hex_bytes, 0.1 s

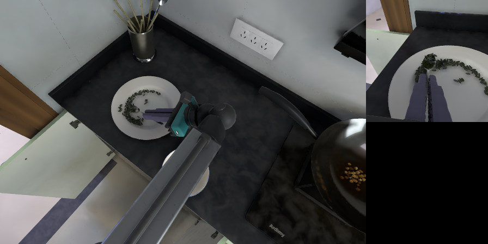R -80 608 290, -81 53 25, 39 18 90, 5. Camera 676, 6 91 40, 100 -7 0

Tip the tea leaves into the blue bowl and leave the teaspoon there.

800800800800800800FFF
